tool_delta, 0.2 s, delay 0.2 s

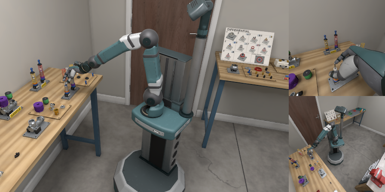R -444 681 1177, -56 74 -37, -55 0 83, 18, tips 15 24 125, 16 70 125, 7 43 72. Base. Camera 790, 3 54 84, 100 -6 0

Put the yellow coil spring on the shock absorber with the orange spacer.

R527527452498495501503t500499500i500501500m500501502 B500500500
